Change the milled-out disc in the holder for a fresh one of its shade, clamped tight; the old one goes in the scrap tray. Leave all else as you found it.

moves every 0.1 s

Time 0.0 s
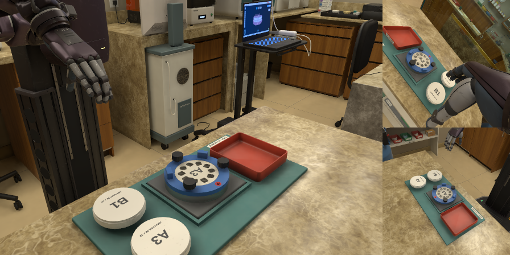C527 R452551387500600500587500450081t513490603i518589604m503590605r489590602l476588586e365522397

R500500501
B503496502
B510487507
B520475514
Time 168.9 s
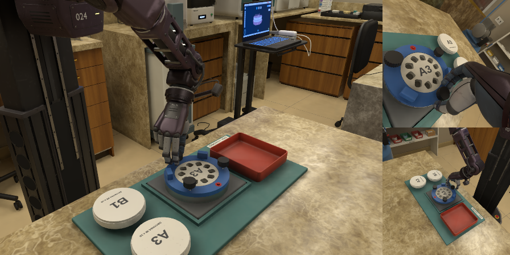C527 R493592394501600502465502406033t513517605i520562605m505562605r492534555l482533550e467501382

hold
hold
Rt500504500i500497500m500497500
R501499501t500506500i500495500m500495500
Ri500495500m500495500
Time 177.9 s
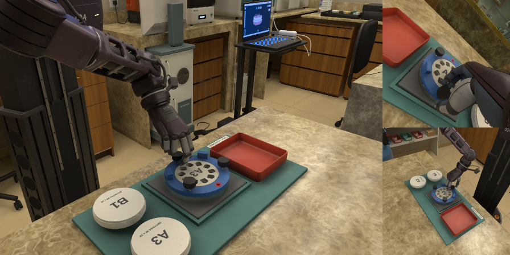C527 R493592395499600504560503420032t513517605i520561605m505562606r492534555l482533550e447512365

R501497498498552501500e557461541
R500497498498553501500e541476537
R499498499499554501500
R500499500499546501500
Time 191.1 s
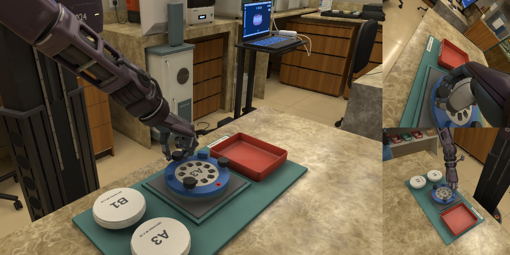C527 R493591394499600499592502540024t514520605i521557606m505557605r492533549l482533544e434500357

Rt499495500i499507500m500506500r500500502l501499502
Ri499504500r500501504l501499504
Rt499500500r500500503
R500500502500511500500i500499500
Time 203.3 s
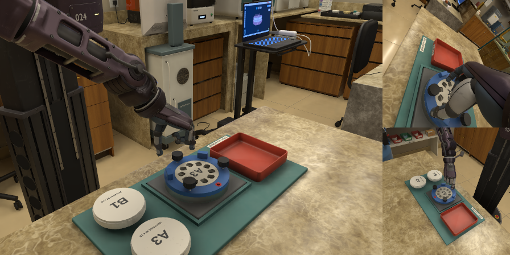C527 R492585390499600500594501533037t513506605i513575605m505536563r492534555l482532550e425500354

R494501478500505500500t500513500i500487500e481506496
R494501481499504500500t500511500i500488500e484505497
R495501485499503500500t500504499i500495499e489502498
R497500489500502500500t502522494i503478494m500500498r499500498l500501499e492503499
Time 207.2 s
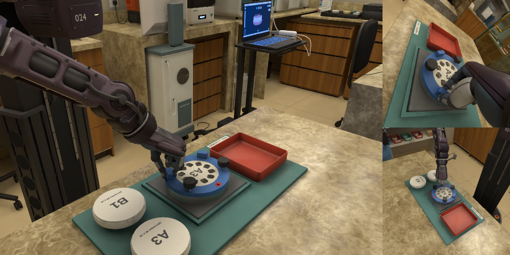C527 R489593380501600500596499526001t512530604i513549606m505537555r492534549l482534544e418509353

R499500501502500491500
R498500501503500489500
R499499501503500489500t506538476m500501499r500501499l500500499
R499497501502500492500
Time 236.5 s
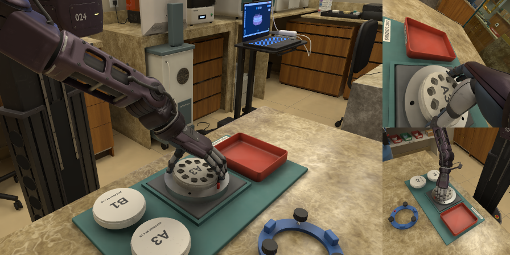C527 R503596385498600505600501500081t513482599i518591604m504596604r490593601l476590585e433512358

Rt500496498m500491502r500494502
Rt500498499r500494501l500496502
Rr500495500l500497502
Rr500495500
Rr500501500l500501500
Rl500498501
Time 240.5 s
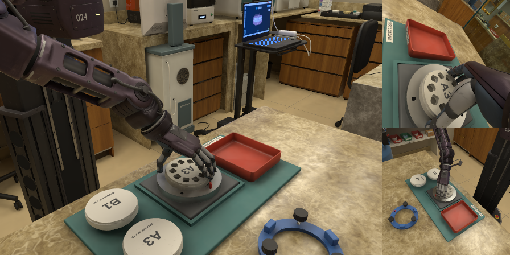C527 R497595385500600506600500501081t513486600i519595602m504596604r489592601l476585587e425513355

hold
R492502501t497500501m500494501
R489503500499501500500t497499500i499493502m500495500r501500500l500502499
R489503500t498497499i499499500m500499498r500504498l500507496
Rt500494497i499503497m500502496r500505496l500511492
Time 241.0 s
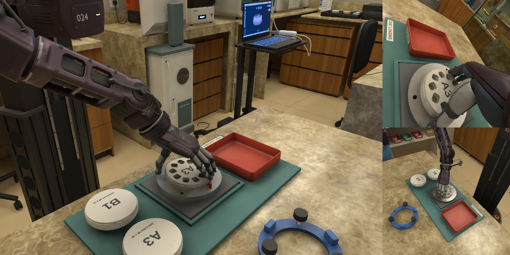C527 R496595385500600505600500501081t510485600i519597601m504599602r489595600l476587586e423514355

Rt501494497i499505496m500501497r500505496
Ri499505495m500500498r500505497l500506495
Rt503498499i500504495r500503498
Rt505499500i500501496l499503497
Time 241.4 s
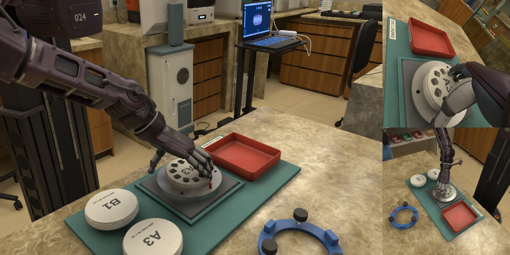C527 R494596385500600505600500501081t512479598i518602597m504602598r489601596l477595581e422514355

Rt503500499i500498498m499498501
R500498501t499500500i500498502
R501494501500501501500t498500500i500498503m499498502
R503492502500503501500
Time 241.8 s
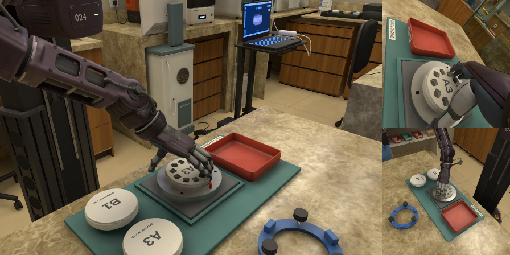C527 R495595385500600505600500500081t513479598i518601597m503600599r489601596l477595581e423514355

R506493502500507500500
R508495503500509500500
R508496503500508501500m501501500
R507497502500507501500
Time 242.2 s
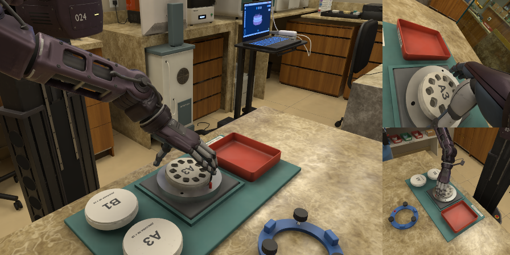C527 R498593385499600505599501489081t513479598i518600598m503600599r489601596l477595581e425514356

R505498502500506500500
R503498502
hold
hold
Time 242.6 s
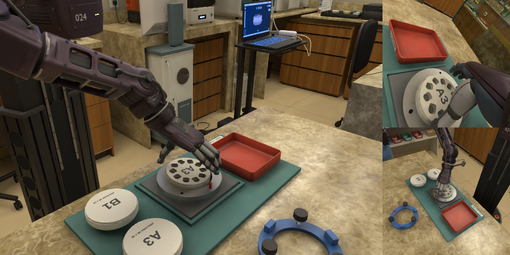C527 R499592385500600505599501484081t513479598i518600598m504600599r489601596l477595581e426515356

hold
R500504501
R500509501
R500511501
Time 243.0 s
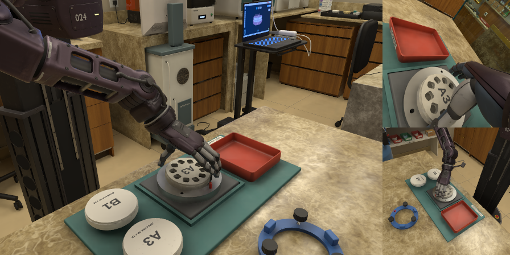C527 R499594385500600505599501484081t513479598i518600598m504600599r489601596l477595581e426516356

R499509501
R499505501
hold
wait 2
Rt500505502i500496503m500494503r500496503l500490507
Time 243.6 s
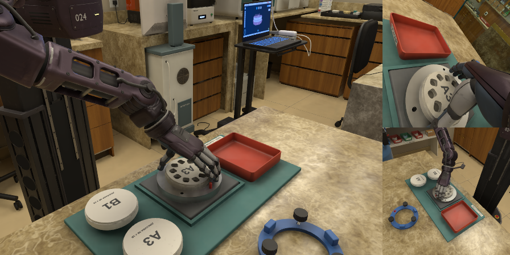C527 R499596385500600505599501484081t513479598i518600598m504600599r489601596l477595581e426517357

hold
Rt500505502i500495503m500494503r500495503
R500500501i500494504m500495503r500495503l500496502
Ri500494503m500495503r500495503l500496502
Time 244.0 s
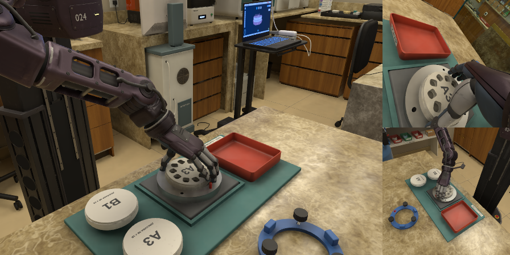C527 R499596385500600505599501484081t513484600i518594601m504596602r489595599l477585588e426517357

Rt500496498i500494503m500494503r500495503
Ri500494502m500493502r500495502l500502499
Ri500499500r500495501l500499501
Rm500493502r500495500
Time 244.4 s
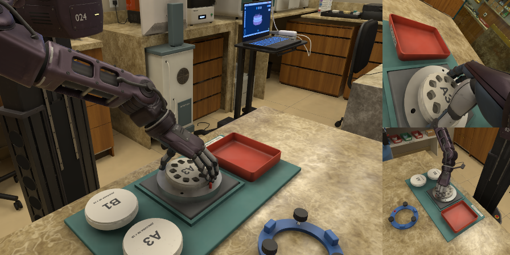C527 R500596385501600505599500484081t513480598i518590604m504593604r489589602l476584588e426517357

Ri500501500r500495500l500498501
Rt500499500i500501500r500495500l500498501
Rt500499499m500493501r500499500l500498501
Rt500498498i500498500m500498500l500502499
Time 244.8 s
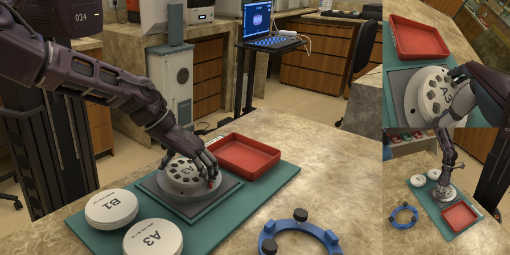C527 R500596385501600505599500484081t513479598i518591604m504593604r489586602l476581590e426517357

Rt500504501i500496501m500496500r500499501l500504498
Rt500505503i500496502m500497501
hold
Rt500503501
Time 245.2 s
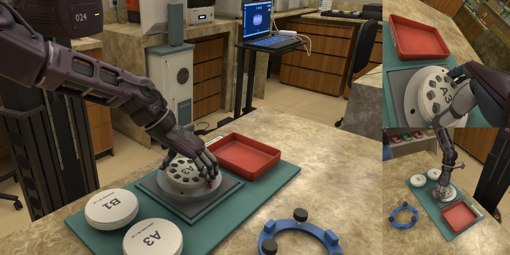C527 R500596385501600505599500484081t513481599i518589604m504592604r489586602l477583588e426517357

Rm500497501
Rt500502500
hold
hold
Ri499496501
hold
Rr501499500
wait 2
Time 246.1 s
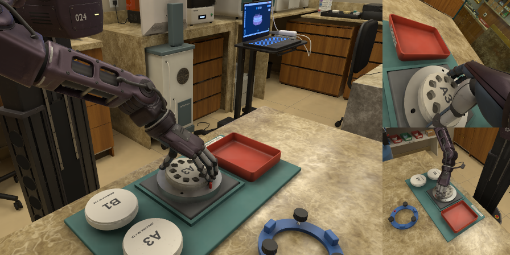C527 R499596385501600505599500484081t513481598i518589604m504592604r489586602l477583588e426517357

R499501501501501504500
R499500501501501506500r500498500
R499500501501500507500t500501501i500495502
R499500501501500508500m499496501
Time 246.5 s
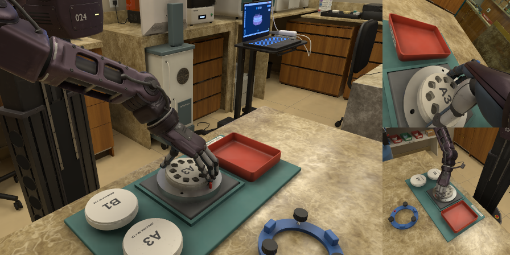C527 R500595385495600506599506484081t513482598i518589604m504592604r489586602l477583588e428515357

Rt500501501i500497501m500497501e511491502
R498502501
R497503501500500502500
R497503501
hold
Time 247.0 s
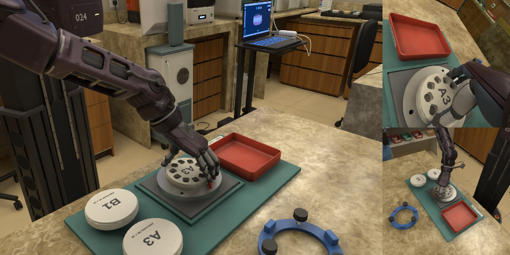C527 R500595385492599506598509484081t513483599i518588605m504592604r489585602l477583588e431513357

R497502501i500499500m499499500r500501500l500503498
Rt500497498i500506497m499504497r500509497l500506496
R497502501500500500500t500493496i500514492m500510493r500512495l499514491
R497502501499500496500t500493496i500514491m500512493r500516493l499516488
R498501502499500493500t500495497i500512491r500512494
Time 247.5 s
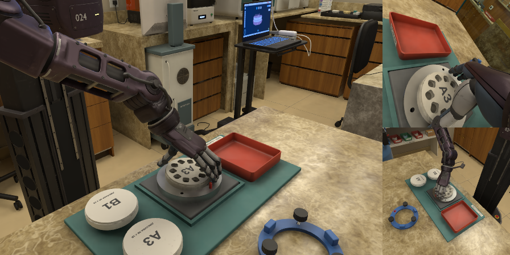C527 R499595385495600506599506484081t513477596i518600599m504602598r489600596l476596579e429514357

R499501502499500494500i500505495
R499502501499500495500
hold
R500501501500500498500
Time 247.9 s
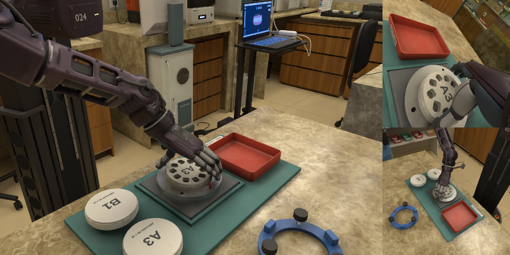C527 R499596385501600505599500484081t513475595i518603595m504604597r489604594l476600576e426517357

R500500501
hold
hold
Rt500503502i500496503m500494503r500494504l501495504
hold
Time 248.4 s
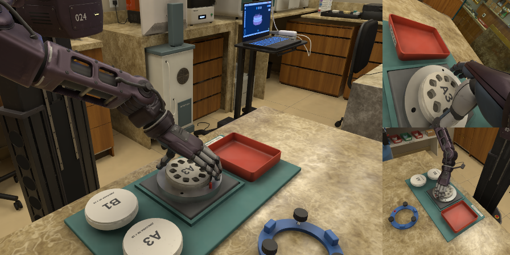C527 R499596385502600505599499484081t513477596i518602596m504601598r489602596l476597578e426517357

Rt500503502i500495503m500495503r500494504l500496504
Rt500503502i500495503m500496503r500494503l500495504
Ri500496503m500496503r500494503l500495504
Rt500503502i500497503m500496503r500495503
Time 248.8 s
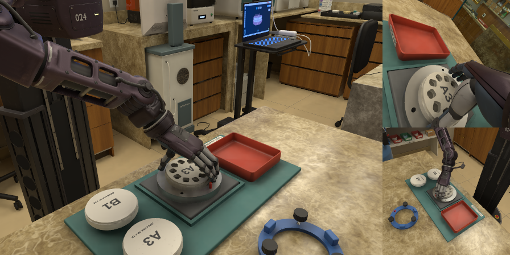C527 R499596385502600505599499484081t513481598i518596600m504596602r489594600l477591583e426517357

Rt500503502i500496503m500495503r500496503l500496503
Rt500504502i500493504m500495503r500496502l500496503
Rt500503502i500491504m500495502r500494501l500496503
Rt500504502m500494501r500494500l500496502
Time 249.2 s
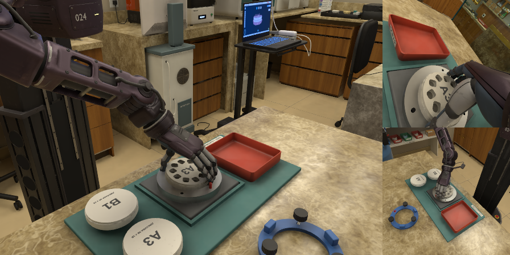C527 R499596385502600505599499484081t512483600i518590604m504592605r489588602l477587586e426517357

Rt500499499i500499500m500498500r500495500l500497502
Rt500512504i500495502m500497501r500498500
Rt500523505i500489503m500494501r500497501
Rt501533505i499484504m500490501r500495501
Ri499483504
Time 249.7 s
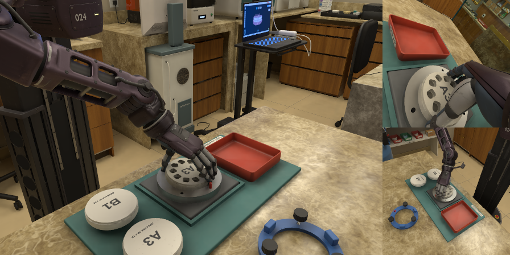C527 R499596385502600505599499484081t513487602i518590604m503591605r489587602l476585588e426517357

Ri499481504m500488501r501494501l500499500
Rt499529503
Ri499480505m501487502
Rt497528503
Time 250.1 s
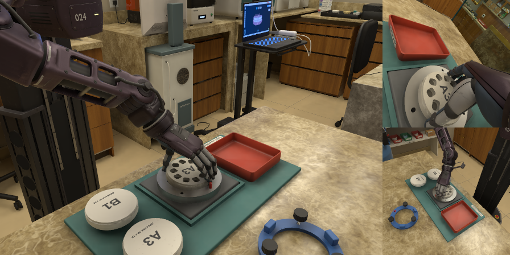C527 R499596385502600505599499484081t514488602i518591604m503591604r489587602l477583588e426517356

hold
hold
R500501501500500503500
R500500501501500505500
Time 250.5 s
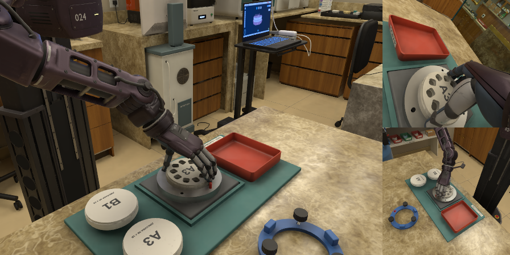C527 R499595385502600505599499484081t514488602i518591604m503591605r489587602l477584588e426517356

R501499501501500507500t496528503
R501499501501500508500
hold
hold
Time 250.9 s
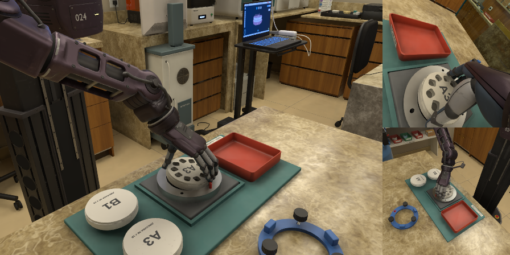C527 R499595385494600506598507484081t513488602i518591604m503592605r489587602l477584588e429514357

R499501501t497527503i499479505r502493501
hold
hold
R498500502500500503500
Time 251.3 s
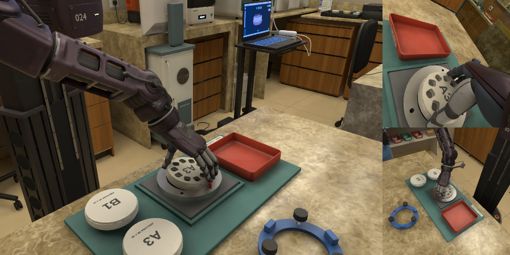C527 R499595385494600506598507484081t512488602i518590604m503592605r489587602l477584588e429514357

R496500502501500504500
R495500502501500504500
R493500502
R491501502500500503500t498525503r501492502
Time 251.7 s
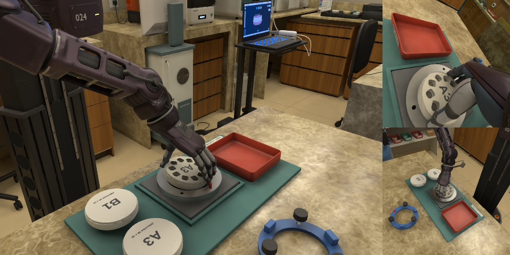C527 R498594386491599507598510484081t512488602i518590604m503592605r489587602l477584588e429513357

R490501502
R493501502
hold
hold
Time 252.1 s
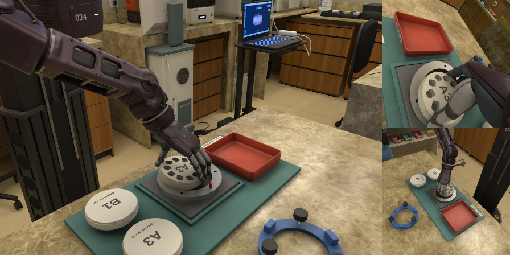C527 R496594386490599507598511484081t512488602i518590604m503592605r489587602l477584588e428512356

R494501503500500500500
R491502503500500498500
R489502503499500496500
R489503503499500494500t499524503i497479505m501486502
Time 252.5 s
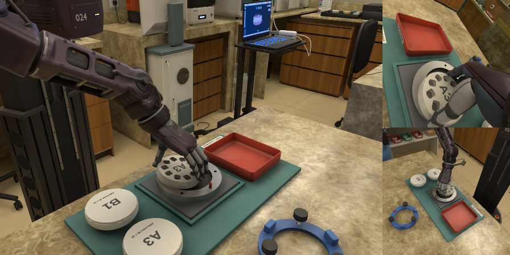C527 R494594386493600506598507484081t512488602i518590604m503592605r489587602l477584588e425514355

R491504503499500493500
R494505502499500493500
R496504501499501496500
R497504501
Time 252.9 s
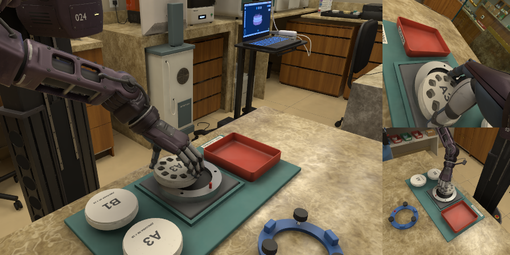C527 R492594386504600504599497484081t512488602i517590604m503592605r489587602l477584588e419517355

R498504501500500500500
hold
Rt500523503i498478505
R498504501
Rt499511502i499489503m501493501r501496501
Rt499500500i500501500m500500501r500501500
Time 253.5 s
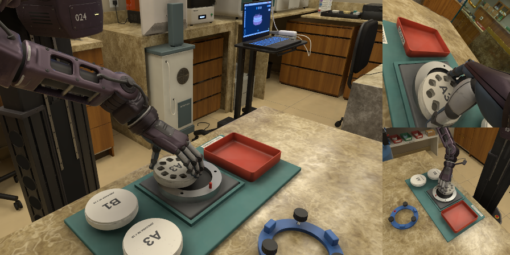C527 R492594386505600504599496484081t512488602i517591603m503592605r489588602l477584588e419517355

Rt500498499i500502499m500502499r500502500l500502499
Rt500496499i500504498m500504498r500504499l500505497
Rt500492496i500511493m500509493r500510495l499512492
Rt502489493i500512491m500510491r501510494l500510493
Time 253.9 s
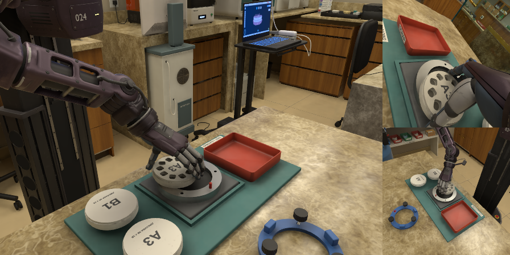C527 R492595386504600504599497484081t512481600i518597601m503599600r489595599l476592583e419517355

Rt499493495i500512490m500504496r501508495l500507495
Rt498499498i500501497m500499500l500503498
Rt499502501i500497502l500502499
Rt501502501i500495504
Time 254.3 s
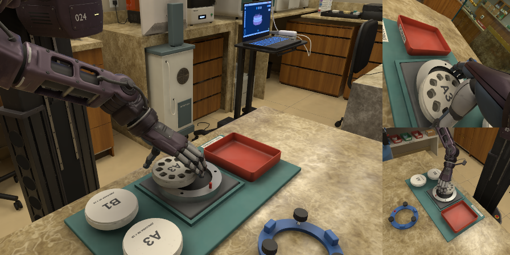C527 R492595386504600504599497484081t512478597i518602596m503601598r490601596l476597579e419517355

hold
Rt501501500m500500501
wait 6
R500500501
hold
hold
R501501501
R501502501500500501500
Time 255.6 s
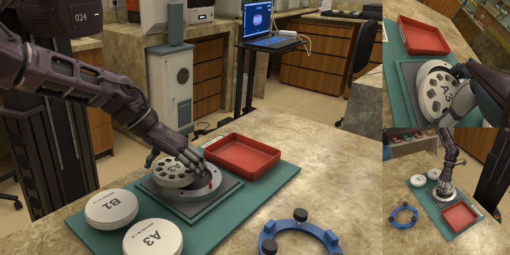C527 R492595386504600504599497484081t513479597i518600598m503600599r490601596l476597579e419517355

R501502501
hold
hold
hold
Rt500504502i500495503m500494503r500495503l500495504
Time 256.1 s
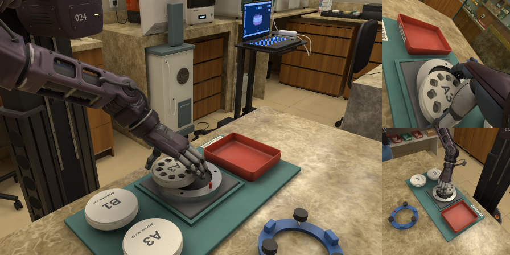C527 R492596386503600505599498484081t513479597i518599598m503600599r490601596l476597579e420518355

hold
Rt500504502i500495503m500494503r500495503
Rt500502502i500496503m500495503r500495503l500496503
Ri500496503m500496503r500495503l500494504
